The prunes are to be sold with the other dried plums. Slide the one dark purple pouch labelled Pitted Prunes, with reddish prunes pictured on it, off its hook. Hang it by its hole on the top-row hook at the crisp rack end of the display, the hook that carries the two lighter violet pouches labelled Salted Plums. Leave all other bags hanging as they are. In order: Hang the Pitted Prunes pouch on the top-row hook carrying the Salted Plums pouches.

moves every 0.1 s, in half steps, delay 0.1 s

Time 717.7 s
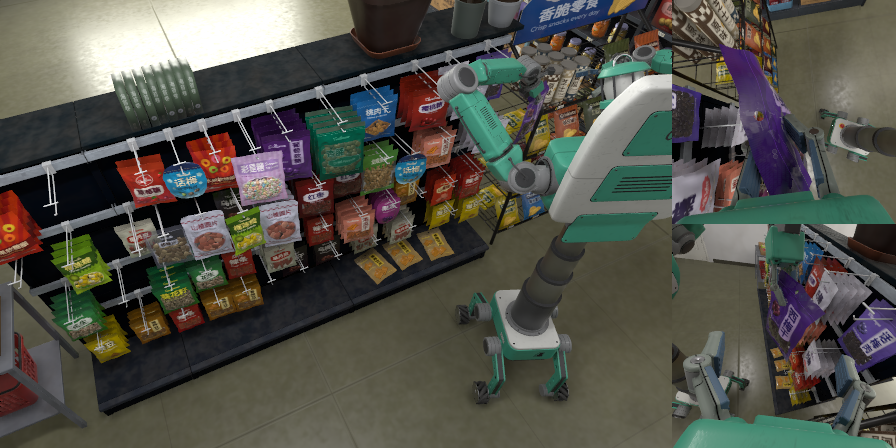C550 R739765646410542489488500599116e846727592 L695778640548582530553500415002e599720580

B512474500
B510477500
B509480500
B507484500
B506487500
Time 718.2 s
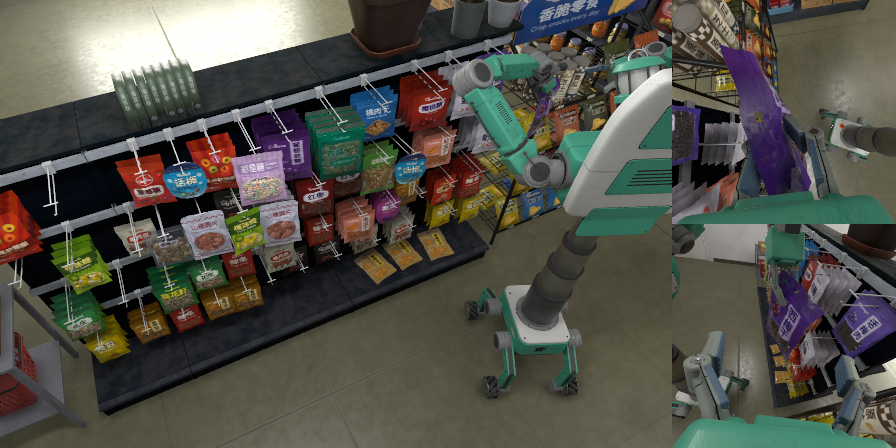C550 R750765652410543489488500599116e856727597 L706779646548582530553500415002e608720584

B504490500
B503493500
hold
hold
hold
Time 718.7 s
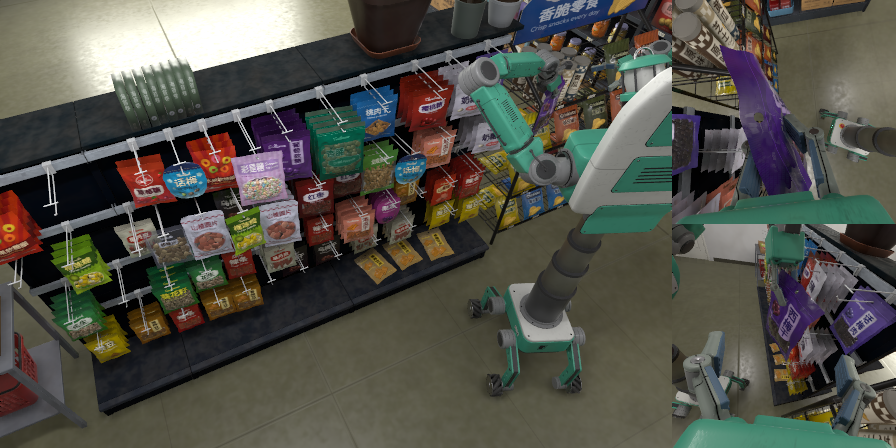C550 R754765654410542489488500599116e860727599 L711779648548582530553500415002e613720587

hold
hold
hold
hold
hold
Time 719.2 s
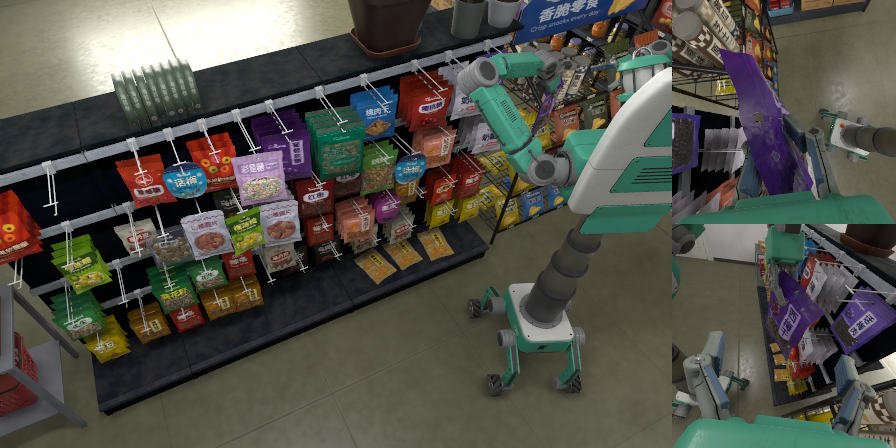C550 R754765654410543489488500599116e860727599 L710779648548582530553500415002e613720587

hold
hold
hold
hold
hold
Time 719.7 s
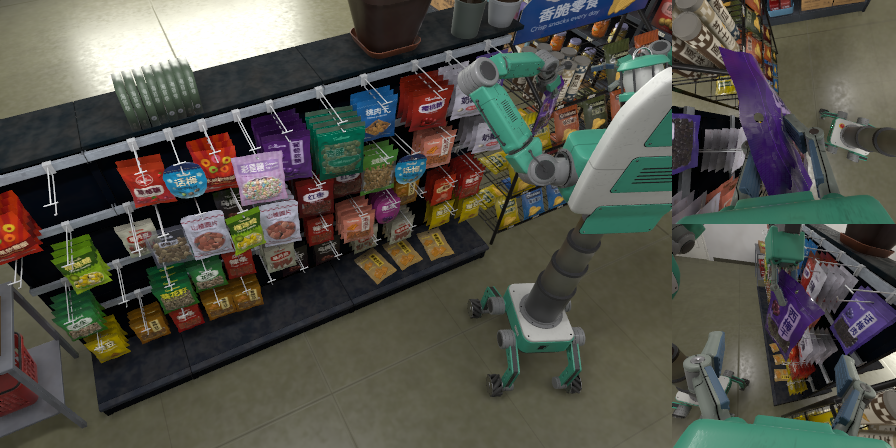C550 R754765654410543489488500599116e860727599 L710779648548582530553500415002e613720587

hold
hold
hold
hold
hold
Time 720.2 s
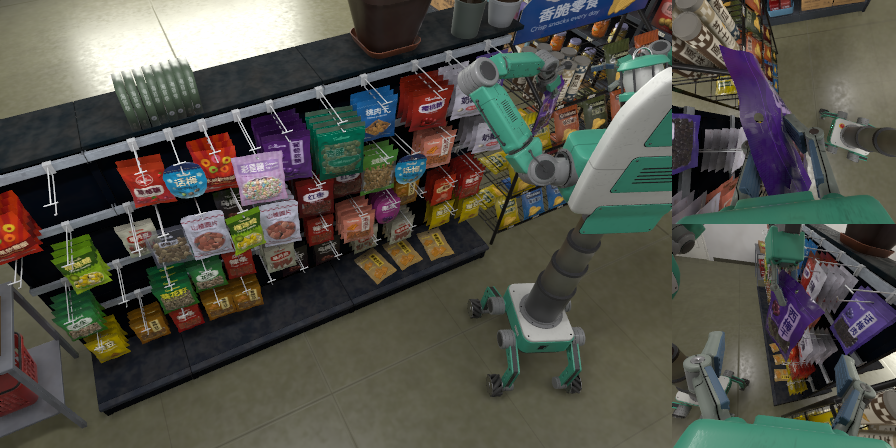C550 R754765654410543489488500599116e860727599 L710779648548582530553500415002e613720587

hold
hold
hold
hold
hold
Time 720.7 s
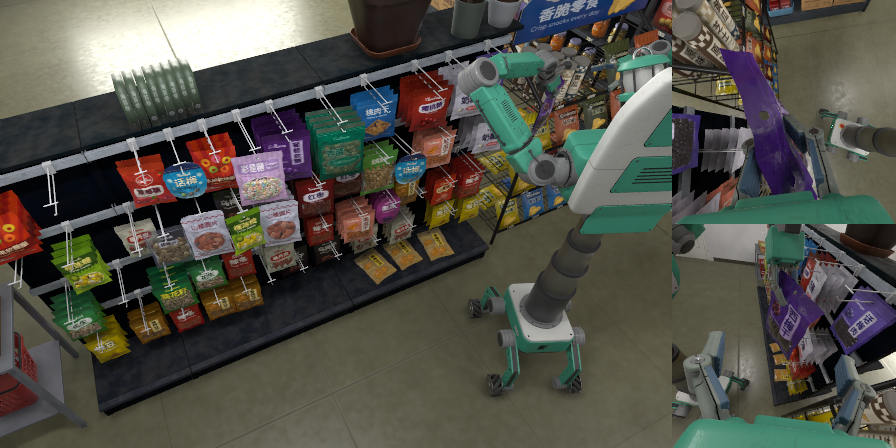C550 R754765654410543489488500599116e860727599 L710779648548582530553500415002e613720587

hold
hold
hold
hold
hold
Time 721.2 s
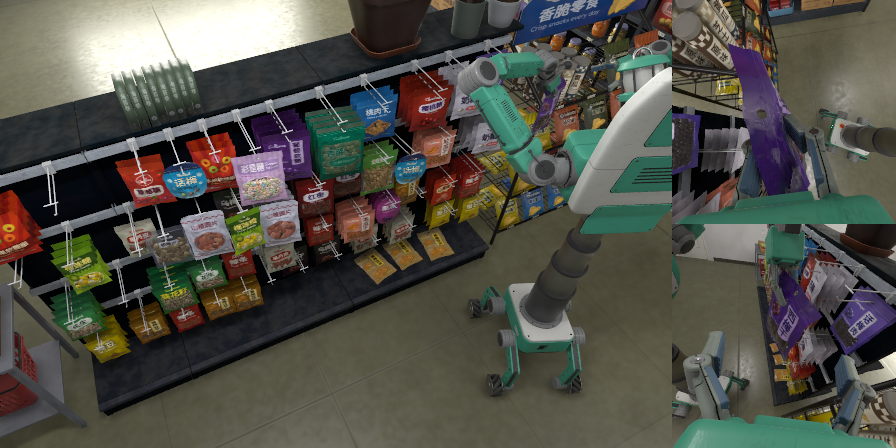C550 R754765654410543489488500599116e860727599 L710779648548582530553500415002e613720587

hold
hold
hold
hold
hold
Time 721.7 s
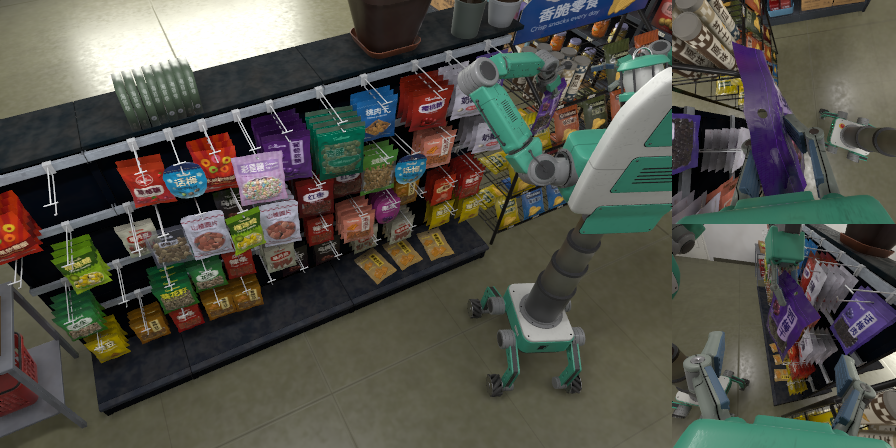C550 R754765654410543489488500599116e860727599 L710779648548582530553500415002e613720587

hold
hold
hold
hold
hold
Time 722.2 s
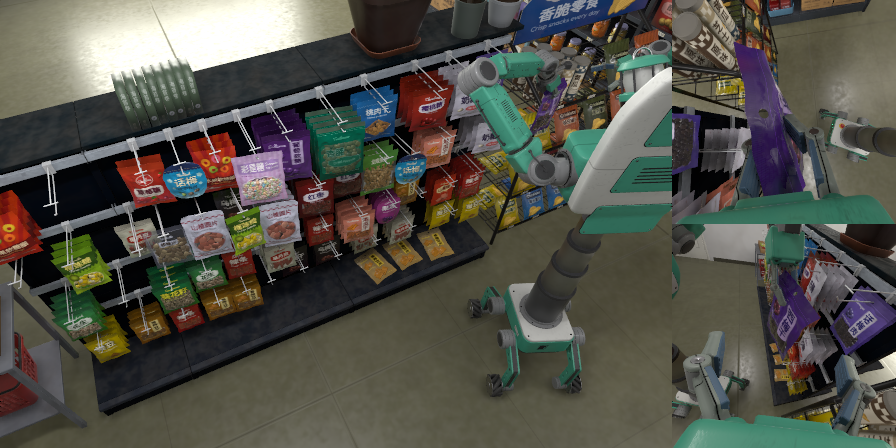C550 R754765654410543489488500599116e860727599 L710779648548582530553500415002e613720587

hold
hold
hold
hold
hold
